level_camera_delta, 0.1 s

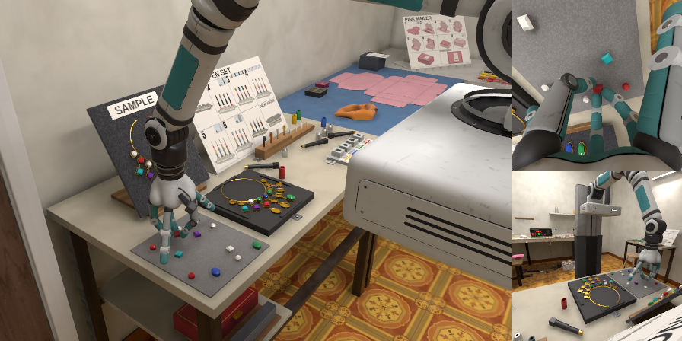R -181 588 804, 0 100 0, -93 0 37, 14, tips 0 -15 146, 109 -35 133, 9 13 147, -9 12 147, -106 -35 135. Base. Camera 1371, 0 47 88, 100 0 0

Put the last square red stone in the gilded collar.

R527487520499484500486t500502499i499500501m499498499r502498499l500501500 B500500500
